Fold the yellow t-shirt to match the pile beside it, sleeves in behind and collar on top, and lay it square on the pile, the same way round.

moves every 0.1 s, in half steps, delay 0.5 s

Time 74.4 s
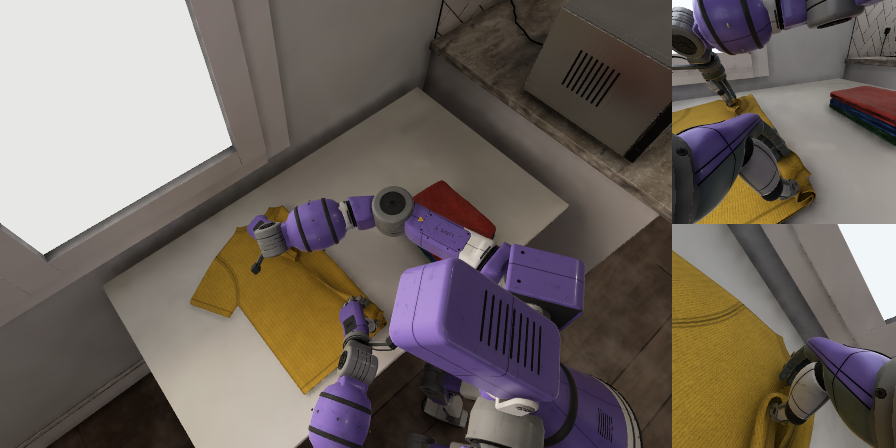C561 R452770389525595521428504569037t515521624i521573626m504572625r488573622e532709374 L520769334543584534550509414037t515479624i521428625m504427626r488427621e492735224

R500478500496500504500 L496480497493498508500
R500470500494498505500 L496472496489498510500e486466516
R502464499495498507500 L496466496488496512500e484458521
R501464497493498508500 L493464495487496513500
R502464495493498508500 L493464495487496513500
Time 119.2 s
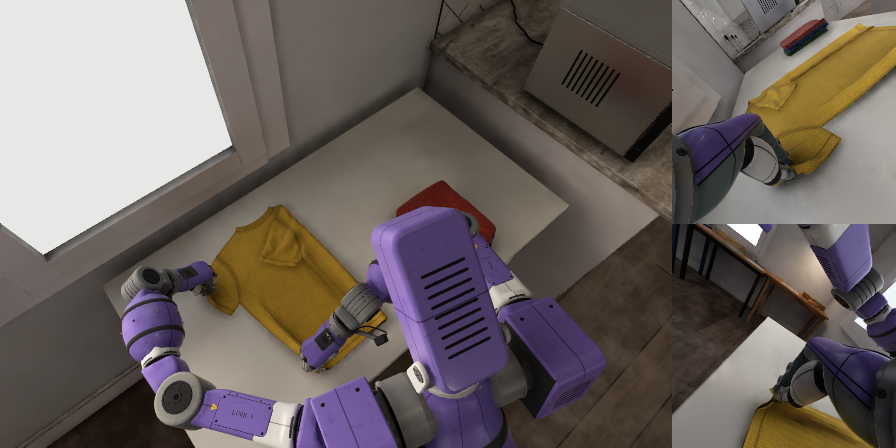C561 R488765301486598489420482442000t514542625i522548625m509553627r488547622e571725367 L414770353500600500428500430000t515462625i521448626m504450625r487453622e429715275

L522470518496502504500
L523472520496502504500
L523474520496502506500
L522476518496502506500
L522476518
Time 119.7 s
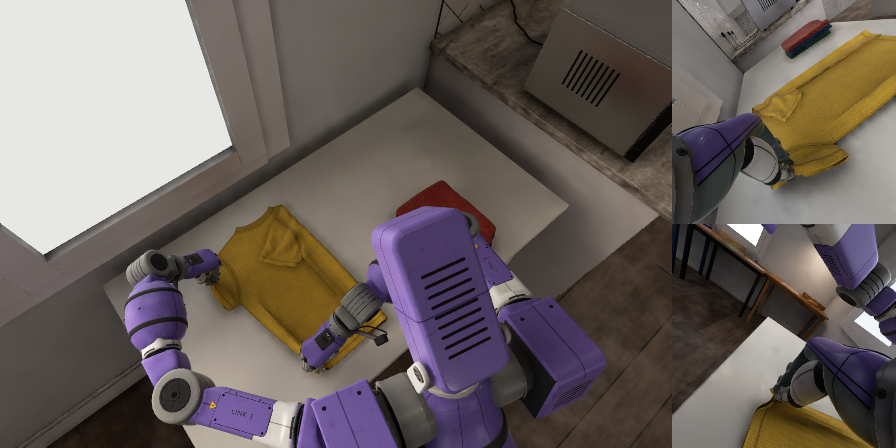C561 R488765301486598489420482442000t514542625i522548625m509553627r488547622e571725367 L418761357497600498428496430000t515462625i521448626m504450625r487453622e429711277

L519482515497500504500
L512488510
L507492505498500501500
hold
hold
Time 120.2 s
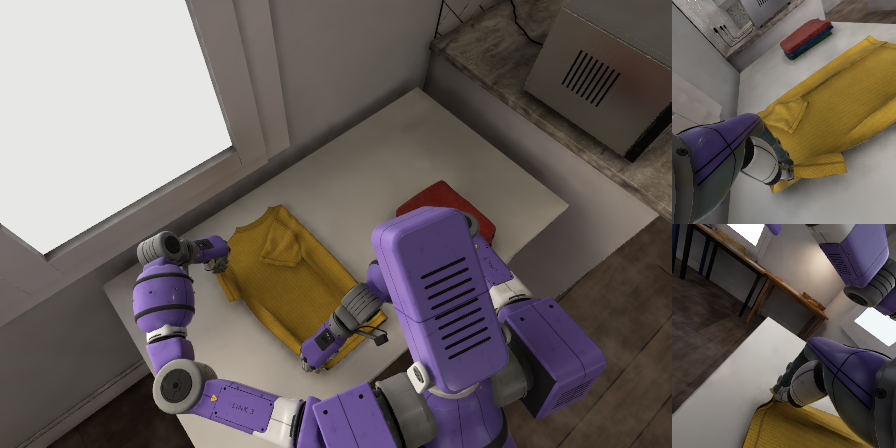C561 R488765301486598489420482442000t514542625i522548625m509553627r488547622e571725367 L424754361492599494427490432000t515462625i521448626m504450625r487453622e430708281

hold
hold
hold
R501500502498500501500e504494503 L504498503
R504500503497500504500e506490504 L507496505499500503500
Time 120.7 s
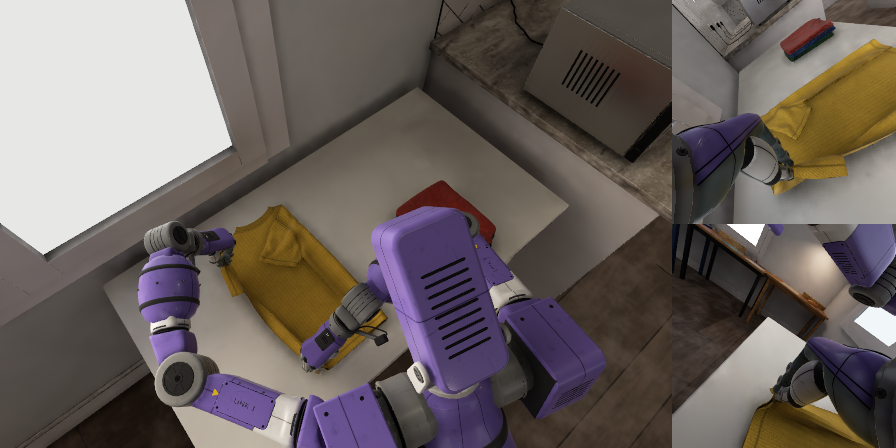C561 R488765301486598489420482442000t514542625i522548625m509553627r488547622e571725367 L427751363491599492428488432000t515462625i521448626m504450625r487453622e430707283

R506498504497500504500e512488507 L512492510497500504500
R507498505496500504500e515486508 L515488513497500504500
R508498507495500507500e519480511 L519486515496500504500e509484518
R511498508495500507500e521478510 L521488516496500504500
R511498508495500507500e521476510 L521488519496500506500
R511500508494500505500e521476510 L521490516496502506500
R511500508494500505500e517478507 L519490515497502504500
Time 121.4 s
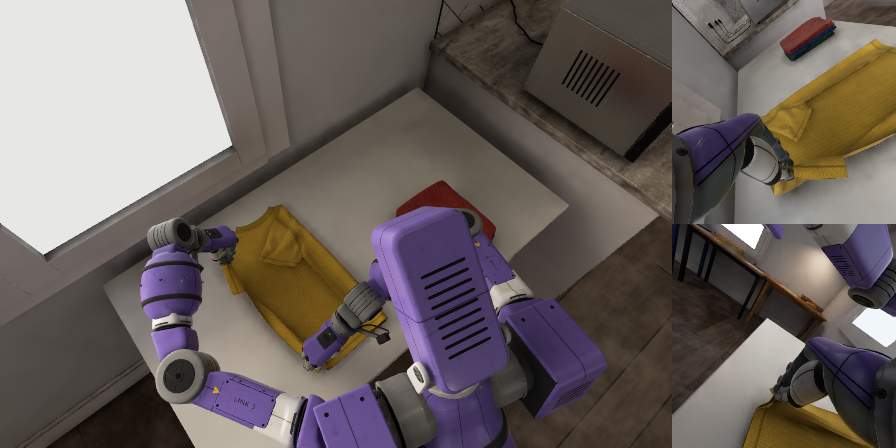C561 R488765301484598487421479443000t514542625i522548625m509553627r488547622e574722368 L429750365489599491428486432000t515462625i521448626m504450625r487453622e431707285

R511500508495500507500e519478506 L520494517497500504500
R510500506495500507500e516480505 L520498517496500504500
R508502507496500504500e514478506 L521500516496502504500m501509495
R508504507496500504500e511482504 L521504516496502504500
R508504507495500507500e513478505 L522508518496502504500
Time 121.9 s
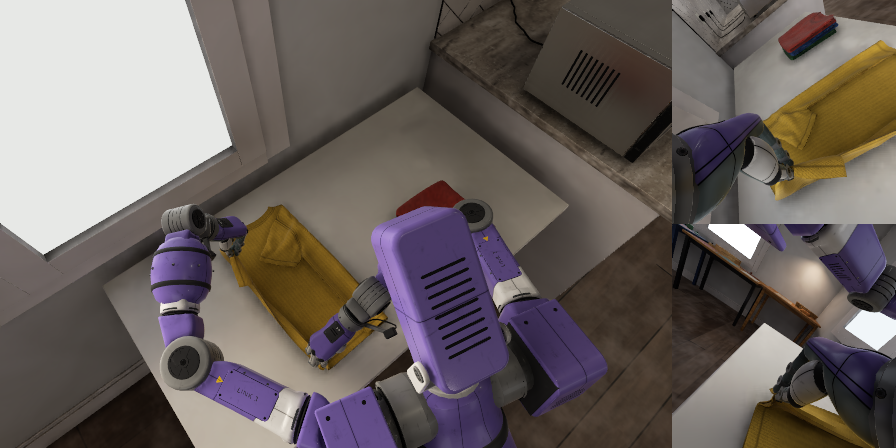C561 R491764304478596482422471444000t514542625i522547625m509553627r488547622e579716371 L434746369484598487428480433000t515462625i521448626m504450625r487453622e433704290

R511506508495500507500e513480503 L525512519496502504500
R511506508495500507500e513482503 L526514521496502506500
R510506506495498507500e510486502 L526518521496500506500
R510506506494498505500e512484501 L528522520496500504500
R509506509494500505500e511488499 L528524520496502504500
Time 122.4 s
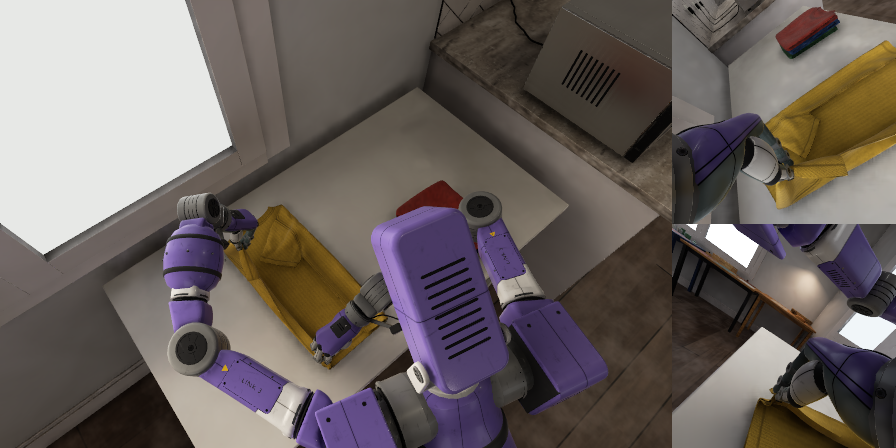C561 R493765305472593477424464446000t514542625i522547625m509553627r488547622e583711372 L439747374480597483428474435000t515462625i521448626m505450625r487453622e436703297

R509506509495500507500e511492499 L526526521496502506500
R508508507495500507500e509494500 L528526520496500506500
R509508505495500507500 L526526521496500504500
R507508505495500507500 L525526519496502504500
R508508507494500505500 L524526517497500504500
